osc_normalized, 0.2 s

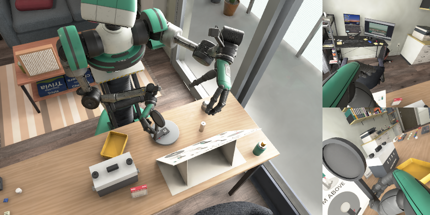R 446 42 101, 90 15 -42, 20 -98 7, 7, tips 15 34 124, 23 56 126, 7 56 125, -10 43 56, -22 42 50. L 609 123 510, -2 -69 -72, -100 3 0, 96, tips 15 12 123, 21 -106 124, 4 -106 125, -13 -107 122, -28 -104 102. Base. Camera 989 -225 1109, -53 28 -80, 42 91 4

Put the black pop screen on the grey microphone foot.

[-0.002, 0.000, -0.027, 0.000, 0.000, 0.000, 1.00, 0.000, 0.000, 0.000, 0.000, 0.000, 0.000, 0.000, 0.000, 0.000, 0.000, 0.000, 0.000, 0.000, 0.000, 0.000, 0.000, 0.000, 0.000, 0.000, 0.000, 0.000, -1.00, 0.000, 0.000, 0.000, 0.000, 0.000, 0.000, 0.000, 0.000, 0.000, 0.000, 0.000, 0.000, 0.000, 0.000, 0.000, 0.000, 0.000, 0.000]
